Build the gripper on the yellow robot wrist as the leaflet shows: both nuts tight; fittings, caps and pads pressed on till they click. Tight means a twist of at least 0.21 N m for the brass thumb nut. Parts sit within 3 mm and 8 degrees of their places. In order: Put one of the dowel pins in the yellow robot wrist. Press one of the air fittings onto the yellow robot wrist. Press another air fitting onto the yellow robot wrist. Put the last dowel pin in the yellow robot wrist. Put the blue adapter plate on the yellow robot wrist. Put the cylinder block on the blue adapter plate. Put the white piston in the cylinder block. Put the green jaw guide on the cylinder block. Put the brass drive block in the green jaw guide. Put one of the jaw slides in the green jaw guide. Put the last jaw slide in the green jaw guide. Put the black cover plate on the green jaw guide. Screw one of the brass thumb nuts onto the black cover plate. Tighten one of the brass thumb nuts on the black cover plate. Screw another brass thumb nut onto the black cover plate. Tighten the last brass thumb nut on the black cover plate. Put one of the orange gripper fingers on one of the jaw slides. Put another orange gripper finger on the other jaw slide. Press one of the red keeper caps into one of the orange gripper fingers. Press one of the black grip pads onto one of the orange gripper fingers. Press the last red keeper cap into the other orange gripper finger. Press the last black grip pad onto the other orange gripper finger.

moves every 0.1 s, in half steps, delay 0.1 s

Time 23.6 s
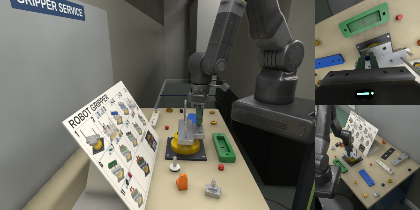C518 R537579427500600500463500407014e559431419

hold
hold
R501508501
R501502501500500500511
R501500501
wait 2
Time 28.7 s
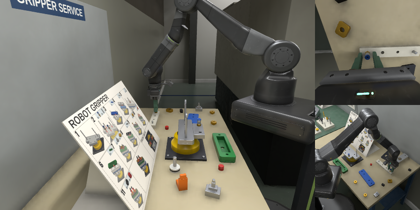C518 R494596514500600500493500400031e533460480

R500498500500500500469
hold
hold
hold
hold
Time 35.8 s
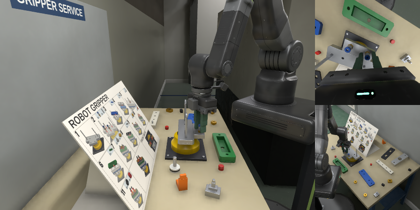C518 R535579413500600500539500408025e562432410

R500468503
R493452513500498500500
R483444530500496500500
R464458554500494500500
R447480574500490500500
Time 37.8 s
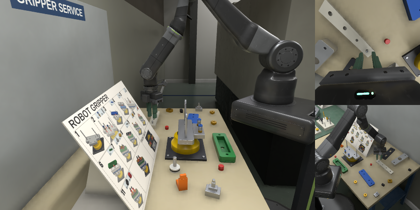C518 R490592477501600500572499430025e532452455

R501506501
hold
hold
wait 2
R503498497
R504496498
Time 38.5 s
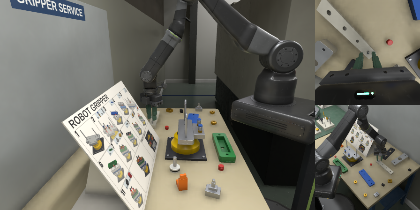C518 R489594477500600500571500430025e530455456

R504496498
hold
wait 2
R503510500
R503520500
R503522500
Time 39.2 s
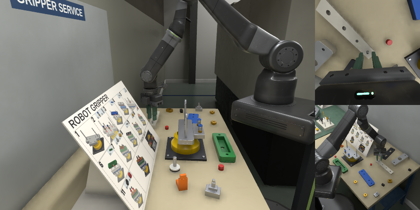C518 R490594477500600500571500430025e530455456

R503520500
R503512500
hold
hold
R503498500500500500475
hold
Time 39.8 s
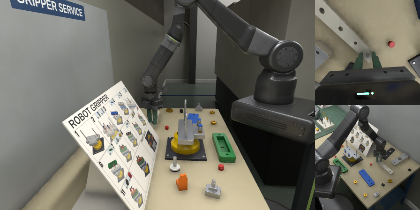C518 R490599477500600500571500430025e528458456

hold
hold
hold
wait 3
R500482500
R503464497500498500500
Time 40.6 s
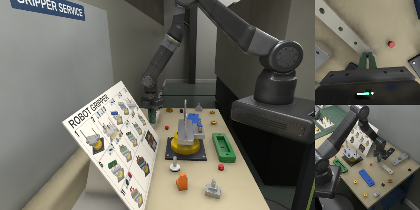C518 R490598477500600500571500430007e528458456

R516444482500496500500
R530430465500494500500
R538422451500494500500
R545422443499492499500
R546424442499490499500
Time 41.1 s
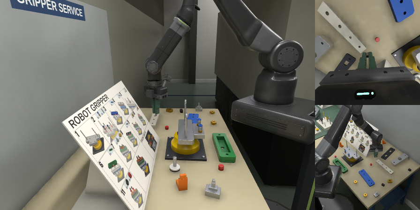C518 R496581469500600500575500433007e538445451

R547424440500490500500
R547424440500490500500
R547424440499488499500
R549428439499488499500
R550432435500490500500
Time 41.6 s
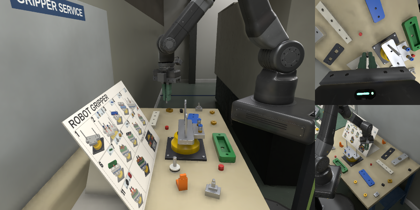C518 R509560452500600500581500442007e559427441

R554448430500490500500
R557474427499490499500
R547524440499490499500
R535570456499490499500
R519592474499492499500
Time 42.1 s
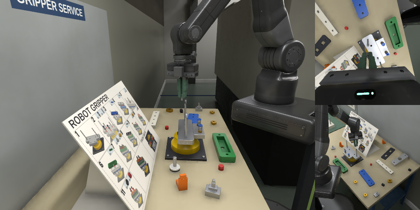C518 R522556434500600501586500450007e574419433

R511590488499494501500
R507570496
R506546500
R501522501500500500500
hold
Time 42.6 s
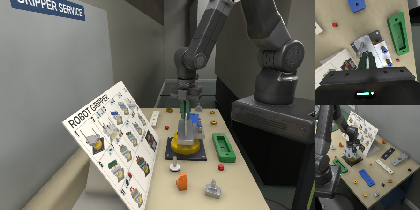C518 R525575431500600500588500453007e558430425

R501500501
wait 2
R501504501
R501508501
R501510501
R501510501
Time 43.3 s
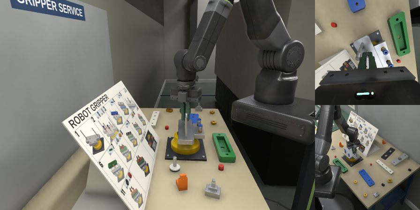C518 R525577431500600500588500453007e556431425

R501510501
R501510501
R501510501
R501510501
R501508501
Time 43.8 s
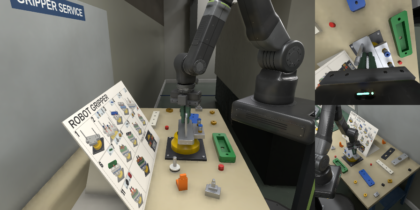C518 R525580431500600500588500453007e553433424

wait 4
R501502501
hold
hold
hold
R501500501500500500511
hold
hold
hold
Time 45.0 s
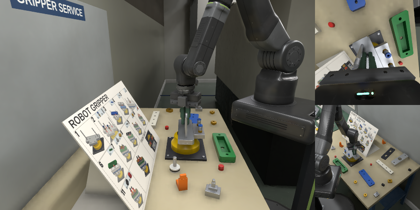C518 R524581431500600500588500453007e552434424

hold
R501500501
R501496501
R501482501
R501464501
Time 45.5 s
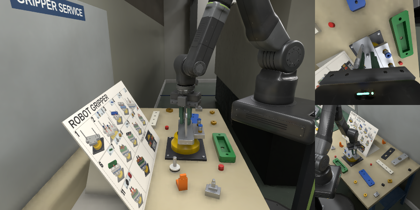C518 R524580432500600500588500453018e552434424

R503438503
R503414506500498500540
R505400513500494500540
R509402525500492500540
R517428552500492500540
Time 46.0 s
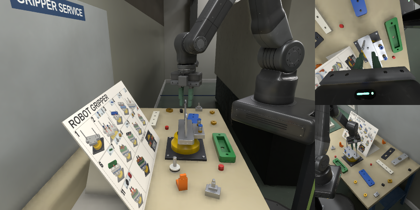C518 R525559434500600500590500456035e569422430

R525462576500492500527
R526508584500492500500
R527548583501492499500
R525572578501490499500
R524580574500490500500
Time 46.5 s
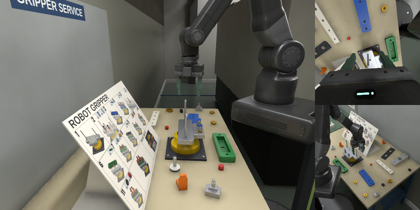C518 R531559454500600500593500463072e576418441

R525580573501492501500
R527580571503492500500
R525580573501490499500
R525580573500490500500
R524578569501492501500
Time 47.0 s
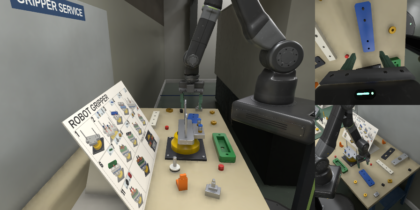C518 R538581474501600500596499471072e554431453

R522574562501494501500
R517560546501496501500
R512546528
R508524512501498501500
hold
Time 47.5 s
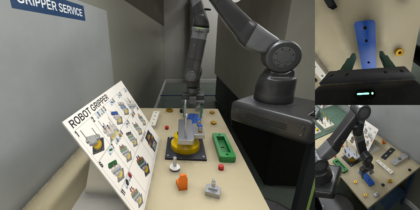C518 R542598486500600500597500476072e539447470

hold
hold
hold
hold
R500502500
R500506500
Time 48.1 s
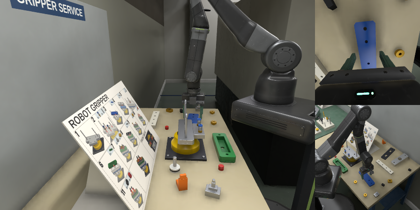C518 R542598486500600500597500476072e539448470

R503510500
R503510500
R503510500500500500500
R501510499
R501510499
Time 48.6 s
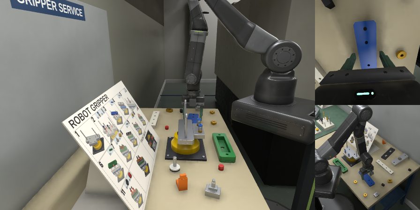C518 R542600486500600500597500476072e537451471

R503510500
R503510500
R501506501
hold
hold
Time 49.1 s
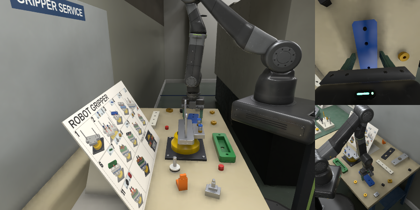C518 R542603487500600500597500476072e535454472

R503498500500500500460
R501500499500500500460
R501500499500500500460
R503498500500500500460
R503498500500500500490
R503498500500500500490
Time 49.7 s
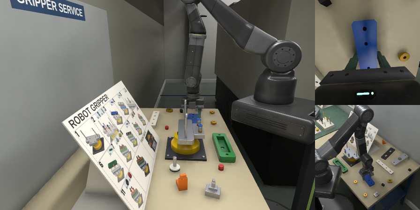C518 R542603487500600500597500476056e535454472

R503498500500500500490
hold
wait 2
R501498499
hold
hold
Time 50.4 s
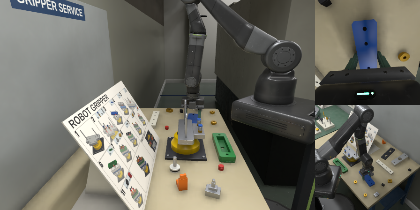C518 R542603486500600500597500476056e535454472

hold
hold
R503482500
R503462500
R501436499
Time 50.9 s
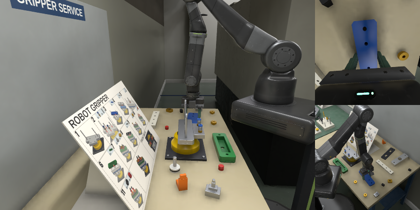C518 R542601486501600500597499476056e535452471

R501414496499498501500
R500400492
R500396489500498500500
R497396483500496500500
R495398476500496500500
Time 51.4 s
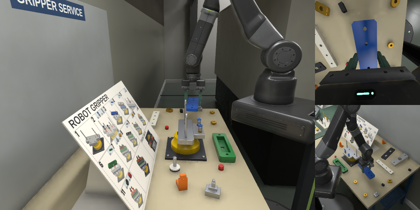C518 R541576484500600500597500478056e555431464

R492402465500496500500
R489408457500496500500
R484418441500496500500
R479432429500496500500
R476456415499496501500
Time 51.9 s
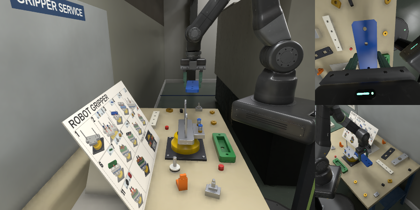C518 R538552472500600501598500482056e581416451

R473476406499496501500
R471496402500496500500
R470510401500496500500
R473516400497496500500
R473516400497496500500
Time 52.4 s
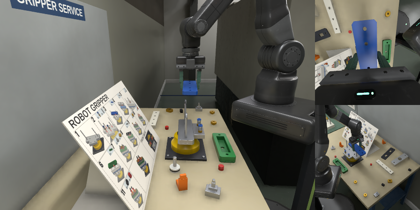C518 R530549446500600501599500485056e585415440

R471516405499496501500
R474520413
R482522434
R489522457497498500500
R495514479
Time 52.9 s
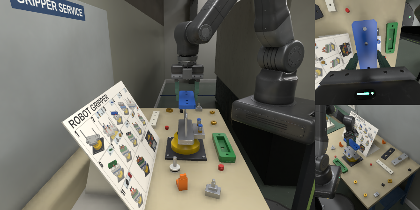C518 R524554423500600501599500487056e577419428

hold
hold
hold
R500500500
R499504501
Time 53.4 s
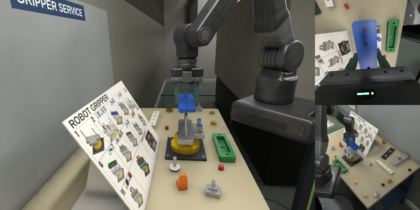C518 R524556422500600500599500488056e575420426

R500506503
R501508501
R503508500
R501508501
R501508501
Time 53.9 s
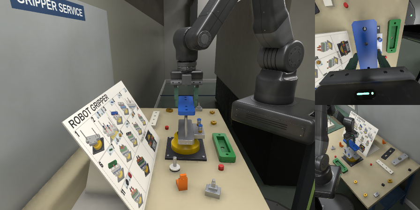C518 R523559422500600500599500488056e573421426

R501506501
hold
hold
R503498503
R501506501
R501516501
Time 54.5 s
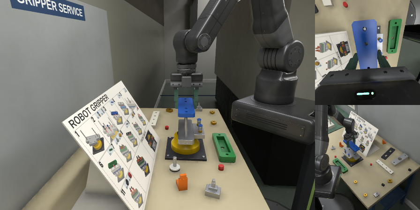C518 R523560422500600500599500488056e571422425

R501530501
R501544501
R501550501
R501548501
R501540501
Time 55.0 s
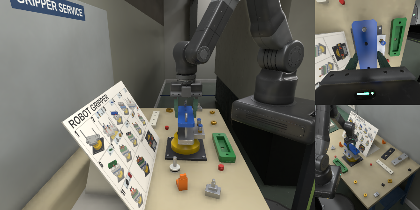C518 R523571422500600500599500488056e562428421

R501530501
R501520501
R501516501
R501512501
R501510501
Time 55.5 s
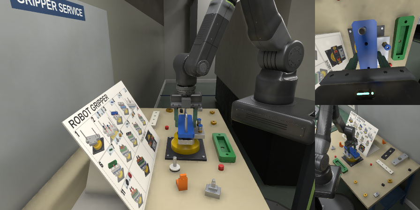C518 R523579422500600500599500488056e555434418

hold
hold
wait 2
R501500501500500500510
hold
hold
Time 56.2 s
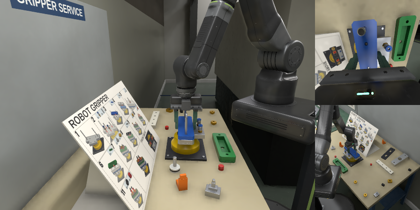C518 R523581422500600500599500488056e554435417

hold
R501498501
R501484501
R499468504500502500500
R484460523500510500500
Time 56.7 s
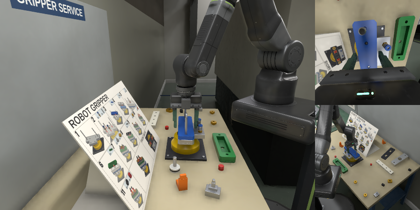C518 R523579422500600500599500488066e555434418

R465462544500518500500
R450478563500526500500
R442496571500532500506
R442508574500536500500
R444512571501536501500
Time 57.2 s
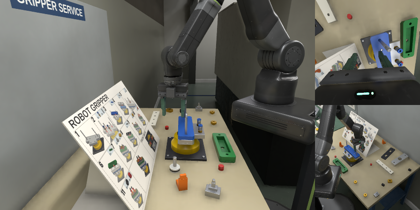C518 R511573436500600499594499466066e554432429

R447512565501534501500
R448512564501536501500
R451512564501536501500
R451512561500534500500
R451512561500534500500
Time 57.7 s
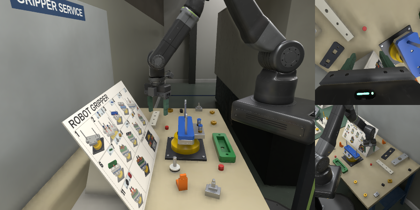C518 R496577455500600500577500436072e544439440

R451512561501536501500
R453512560501536501500
R454510558500536500500
R453510560500534500500
R453510560501534501500
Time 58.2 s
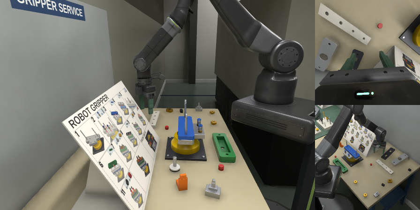C518 R482580472501600500550499414072e536447450

R451512561501536501500
R451512561501536501500
R450512563501534501500
R448510564500534500500
R446512567500536500500
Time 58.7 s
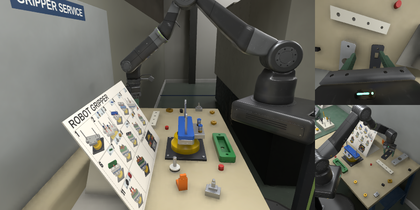C518 R467584489501600500519500402072e528459460

R444516568501536501500
R446520567500534503500
R450526563500530503500
R465530546501520501500
R481530526501510501500
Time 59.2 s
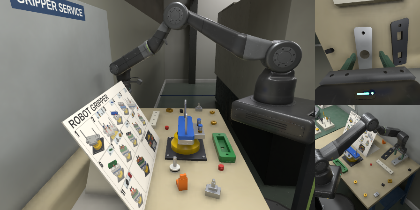C518 R452590507500600500487500401072e521477471

R493516510501506501500
hold
hold
hold
hold
hold
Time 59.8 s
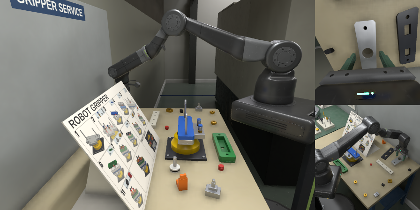C518 R451594509500600501484501401072e519483473

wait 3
R503500497
R503504497
R503508500
R503510500
R503510500
R503508500
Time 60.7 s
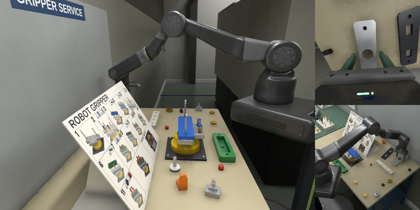C518 R451596509500600501484501401072e518485473

R503508500
R503508500
R501508499
R501508499
R503510500
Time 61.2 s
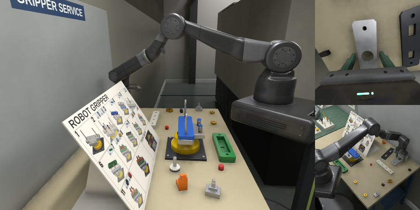C518 R451599509500600501484501401072e518487473

R503510500499500501500
R503508500
R503508500
R501508499
hold
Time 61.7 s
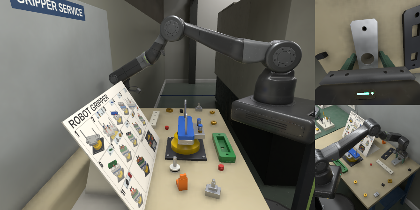C518 R451602509500600500484500401072e517489473

hold
R503498500500500500460
R503498500500500500460
R503498500500500500460
hold
R503498500500500500460
R503498500500500500490
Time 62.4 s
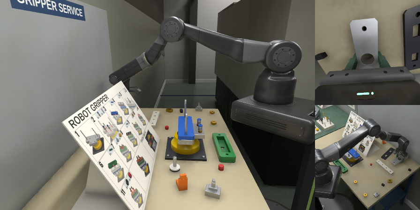C518 R451603509500600500484500401056e517489473

R503498500500500500490
R503498500500500500490
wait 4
R503482500
R503462500500498500500
R501430499500494500500
R503404497500488500500
R505392494500480500500
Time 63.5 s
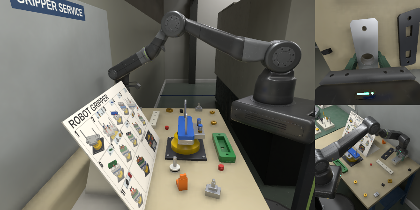C518 R451593509501600500487500401056e519484473

R510390490501474501500
R514392485501472501500
R516392482500472500500
R522394477500472500500
R527398468500470500500
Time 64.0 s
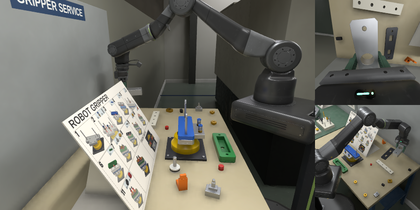C518 R454565505500600500512500401056e527464469

R537406458500468500500
R544414450500466500500
R550428440500466500500
R557442430499466499500
R564462426499466499500
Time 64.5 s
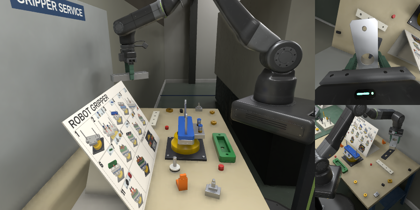C518 R465543492500600500543500410056e540444461

R567476423500466500500
R568484421500466500500
R569486420500466500500
R569490420500466500500
R569490420500466500500
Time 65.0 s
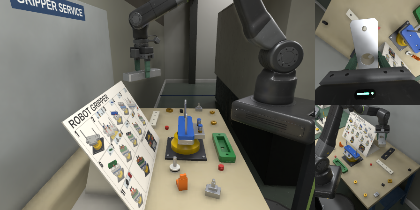C518 R483539470500600500570500429056e556429450

R568488421499466499500
R568488421499468499500
R568490421500468500500
R569492420500468500500
R569494420499470499500
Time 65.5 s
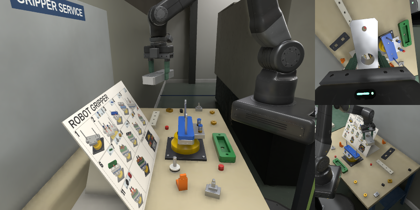C518 R502538448500600500590500455056e571420441

R568502421499472499500
R565514424500472500500
R561526426500472500500
R552544439499476499500
R539556455497482500500
